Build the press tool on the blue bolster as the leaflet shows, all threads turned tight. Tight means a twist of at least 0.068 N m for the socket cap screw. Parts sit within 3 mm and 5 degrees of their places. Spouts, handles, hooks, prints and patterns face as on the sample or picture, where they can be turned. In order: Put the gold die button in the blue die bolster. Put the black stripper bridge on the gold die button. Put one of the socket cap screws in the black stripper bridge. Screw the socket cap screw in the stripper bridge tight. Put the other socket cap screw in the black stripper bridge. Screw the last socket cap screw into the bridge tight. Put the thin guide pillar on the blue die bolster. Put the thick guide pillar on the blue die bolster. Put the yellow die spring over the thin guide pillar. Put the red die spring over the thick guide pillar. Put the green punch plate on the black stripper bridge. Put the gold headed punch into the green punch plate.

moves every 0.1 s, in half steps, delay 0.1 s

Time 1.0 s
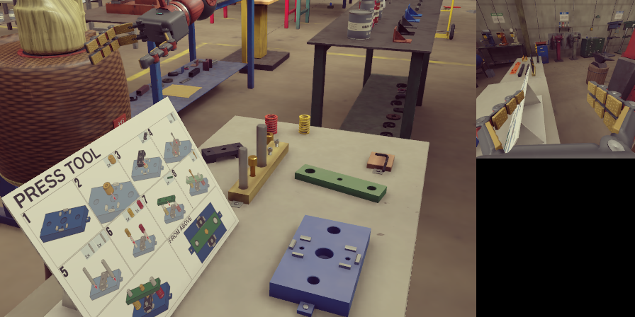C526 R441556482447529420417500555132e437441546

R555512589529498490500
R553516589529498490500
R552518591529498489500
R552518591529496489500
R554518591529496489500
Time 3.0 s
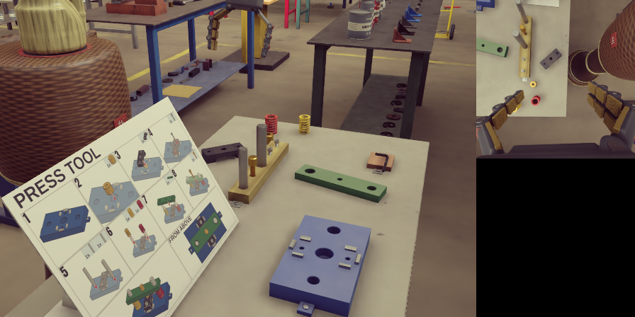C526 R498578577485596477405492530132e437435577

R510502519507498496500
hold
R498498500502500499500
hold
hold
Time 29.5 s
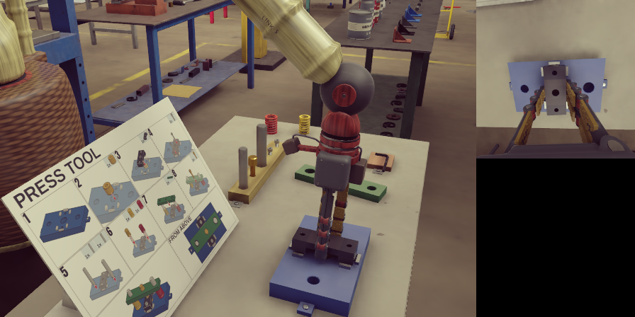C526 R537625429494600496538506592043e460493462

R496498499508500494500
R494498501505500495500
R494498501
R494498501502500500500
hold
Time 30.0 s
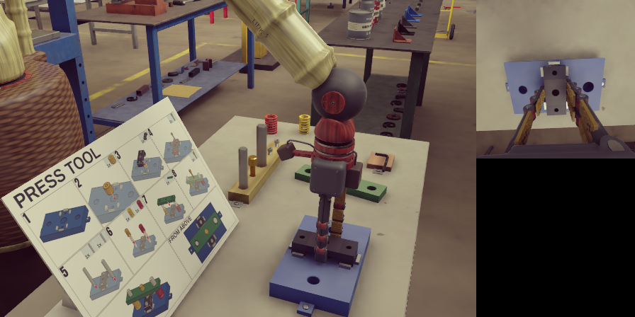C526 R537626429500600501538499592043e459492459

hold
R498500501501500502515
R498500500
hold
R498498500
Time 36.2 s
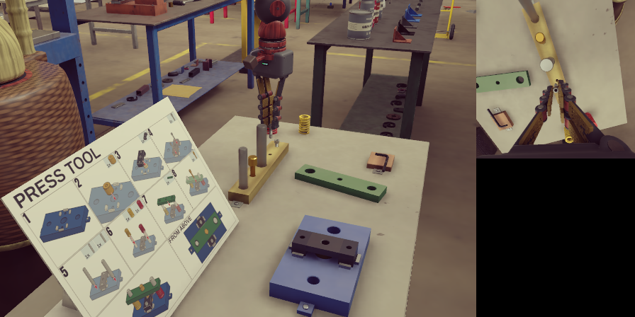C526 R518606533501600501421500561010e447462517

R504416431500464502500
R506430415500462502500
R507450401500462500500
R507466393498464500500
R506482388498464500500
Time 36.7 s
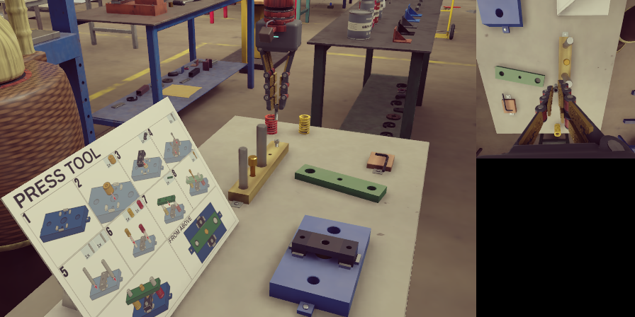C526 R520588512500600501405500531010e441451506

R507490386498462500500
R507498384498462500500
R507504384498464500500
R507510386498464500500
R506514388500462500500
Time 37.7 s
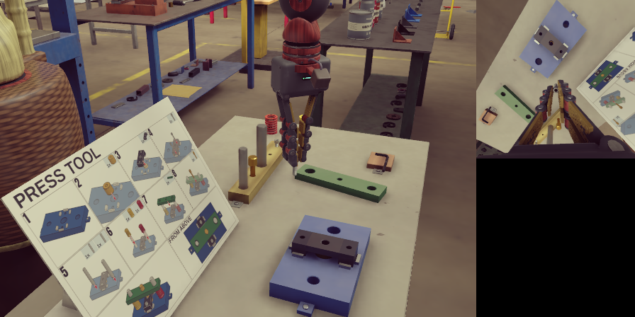C526 R525594452500600501407500464010e445459476

R505550411498464500500
R502554431498470500500
R501550453499476498500
R499538477499486498500
R498524493499492498500
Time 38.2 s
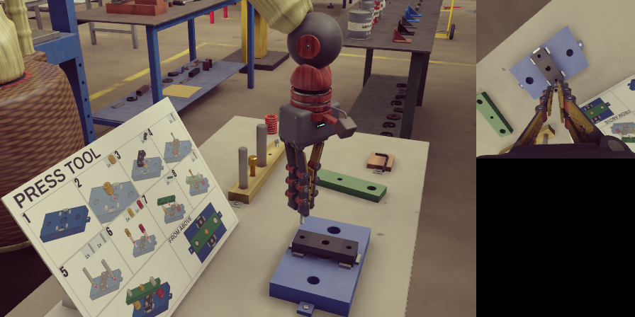C526 R527608433500600501420500440010e450471464

R498514500
R498510501500500500500
R498506500
R498502500
hold
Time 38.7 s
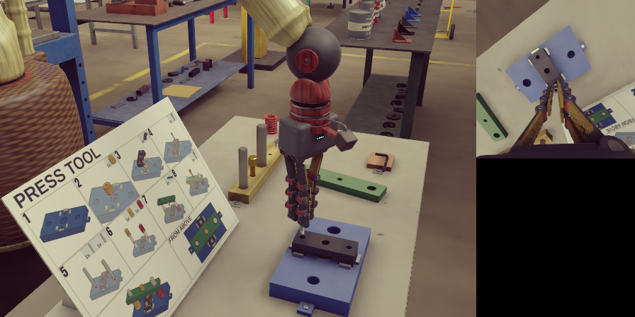C526 R527612433500600500421500439010e452475463

hold
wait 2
R498498500
R498502500
R498506500
R498508500
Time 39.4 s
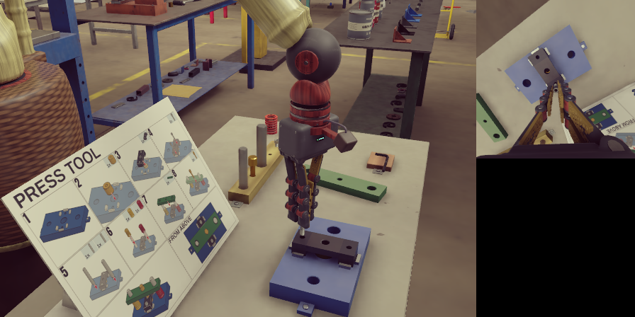C526 R527612433500600500421500439010e452475462

R498508501
R498506501
R498506500
R498506500
R496508499
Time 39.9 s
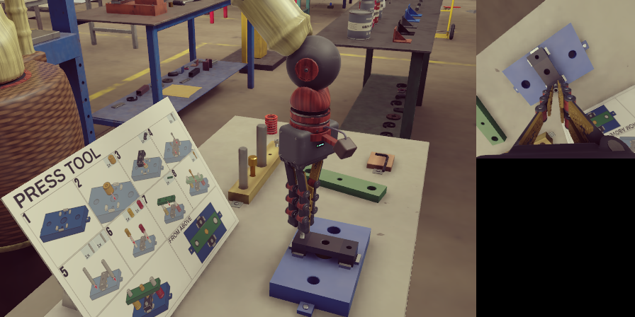C526 R527615433500600500421500439010e453477462

R498506500
R498506500
R498506500
R496506501
R496506501
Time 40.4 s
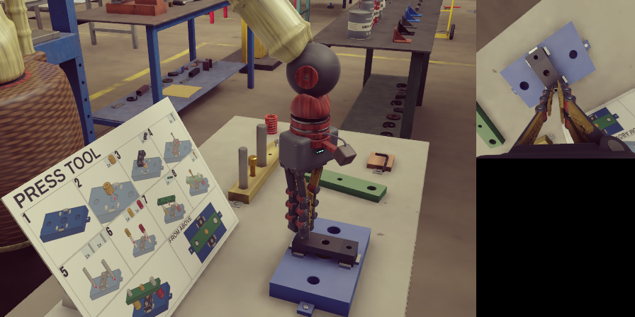C526 R527618433500600500421500439010e453479462

R498504500
R498504500
hold
hold
R498500501500544500500
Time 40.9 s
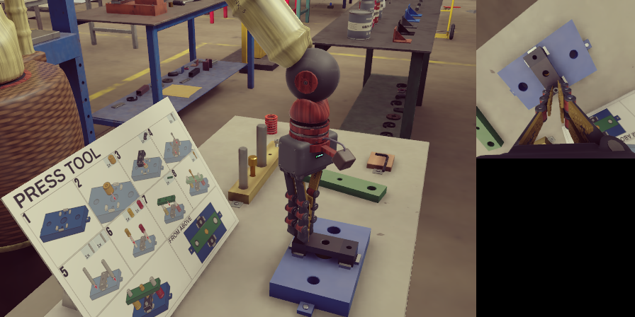C526 R527620433500600500421500439010e454480462

R498500501500588500500
R498500501500606500500
R498498501500608500500
R498498501500610500500
R498498501500610500500
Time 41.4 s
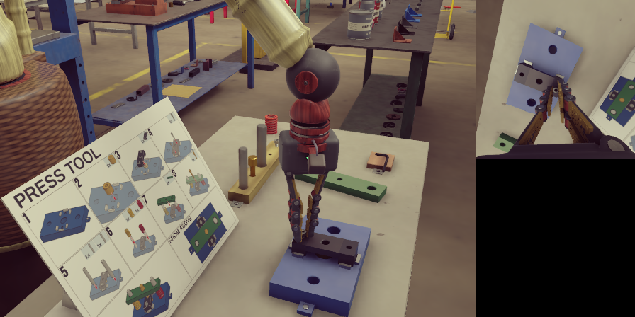C526 R527620433500600500400500504010e454480462

R498498501500610500500
R498498501500608500500
R497498503500608500500
R497498503500610502500
R497498503500610502500
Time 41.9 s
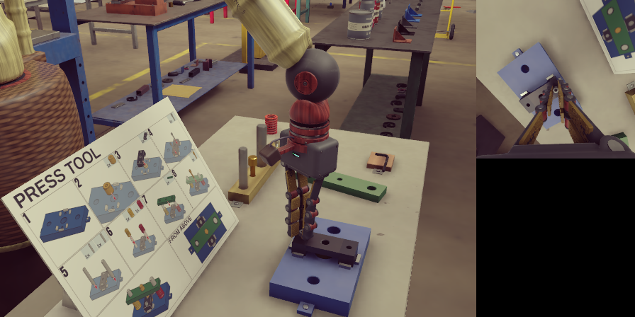C526 R527620432500600500448500585010e454480462

R497498503500610500500
R497498503498610500500
R497498503498608500500
R497498503500608500500
R497498503500610500500
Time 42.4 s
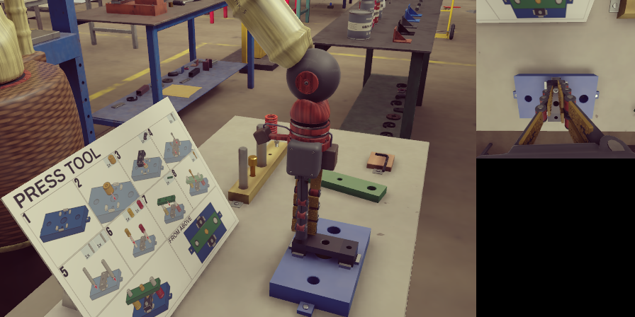C526 R527620432499600500543501590010e454480462

R499498504500610500500
R499498504500608500500
R499498504498608500500
R499498504498610500500
R499498504498610500500
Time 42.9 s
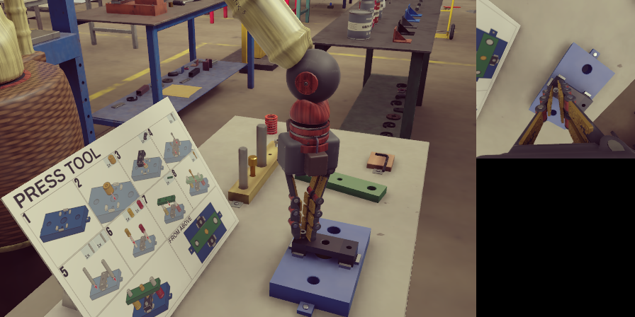C526 R527620432499600500599501514010e454481462

R500498502500610498500
R500498502500610498500
R500498502500610500500
R500498502498608500500
R500498502498608500500
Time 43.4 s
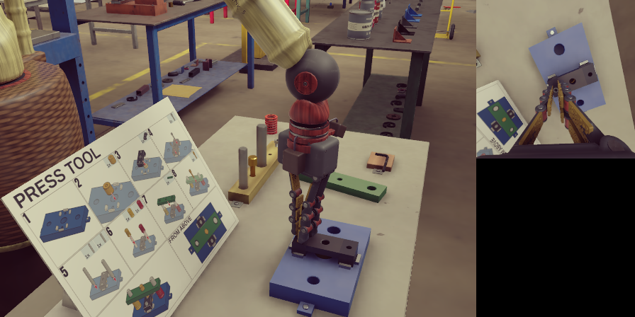C526 R527620433499600500566501425010e454481462

R500496502500610500500
R500498502500602500531
R498498501500564500500
R498498501500518500500
R496498501500460500500
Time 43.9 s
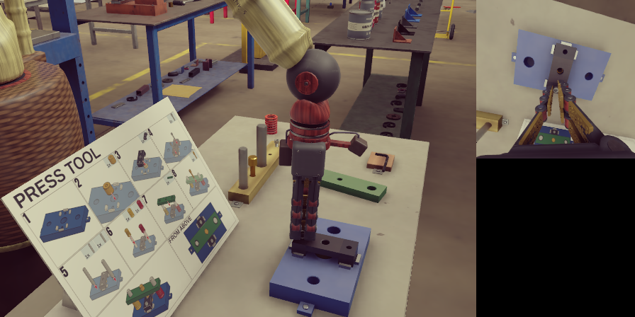C526 R527620433499600500486500401010e454481462

R496498501500412500500
R498498501500390498500
R498496500502386499500
R496494499502386500500
R496496499500386500500
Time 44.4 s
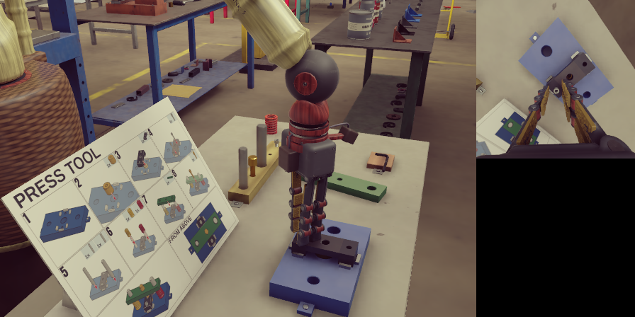C526 R527620433500600500554500416033e454480462

R498496500500386500500
R498496500502386500500
R498496500502386500500
R498498500500386498500
R498496500500386498500
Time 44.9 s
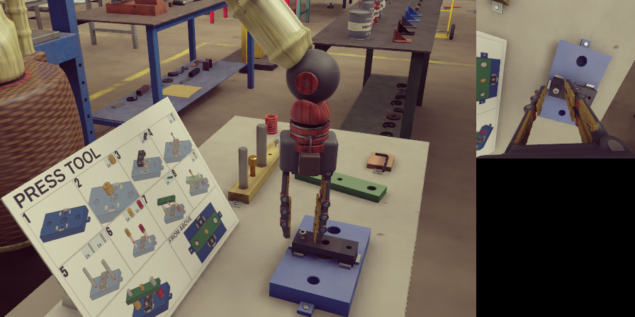C526 R527620433499600500600501505041e454481462

R496496499500386500500
R496496499502386500500
R498498500502386500500
R498496500500386500500
R498496500500386500500
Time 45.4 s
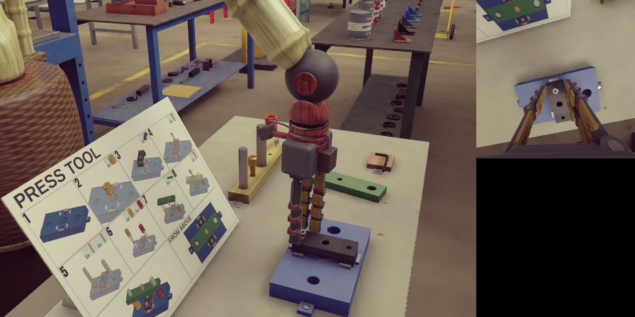C526 R527620433500600500546500589041e454481462

R498496500500386500500
R498498500500386500500
R498498501502386500500
R498496500502386500480
R498496500500386498500
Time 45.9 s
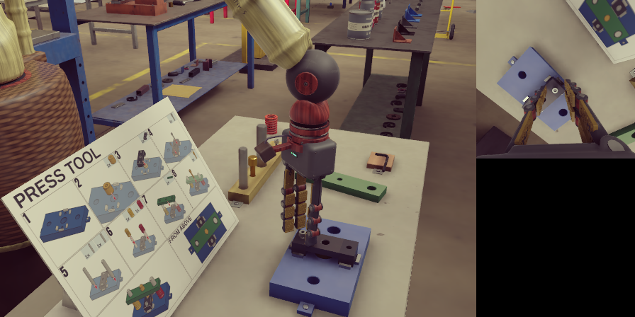C526 R527620433499600500446500584041e454481462

R496496499500386498500
R496496501500386500500
R498496500502388500500
R498496500502388500500
R498496500500386500482
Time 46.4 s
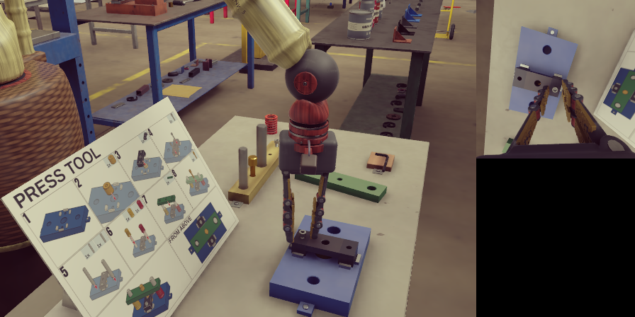C526 R527620433500600500400500497026e454481462

R498496501500386498500
R498496501502394499500
R498496500500432500500
R498496500500474500500
hold
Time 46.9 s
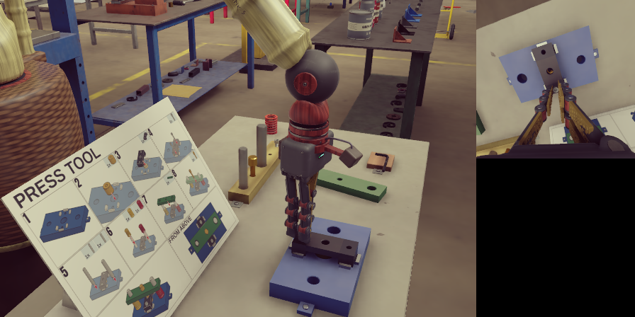C526 R527620433499600500441500419011e454481462

hold
R498496500500546500500
R498496500500592500500
R498496500498612500500
R498496500498614500500
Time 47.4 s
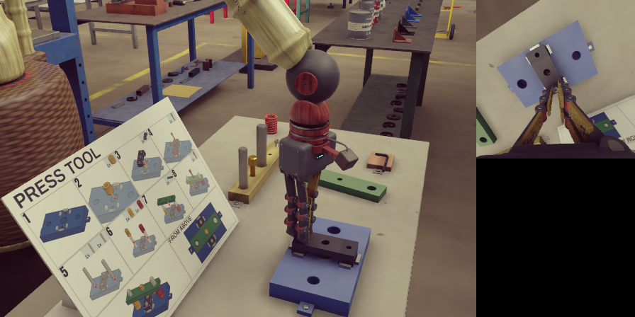C526 R527620433499600500420500440011e454481462

R496496499498614500500
R496496499500614500500
R496496499500614500500
R496496499500614500500
R494496501500614500500
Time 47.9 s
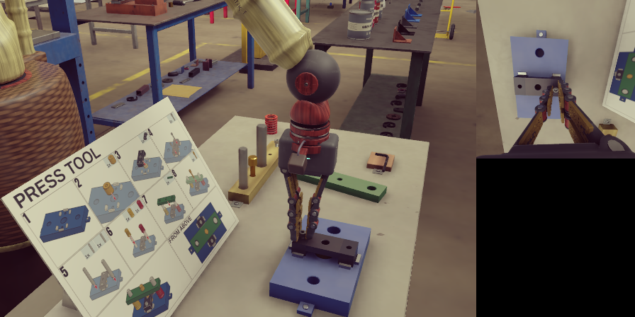C526 R527620433500600500408500539011e454481462

R494496501498614500500
R494496501498614500500
R494496501500614500500
R493496502500614500500
R493496502500614502500
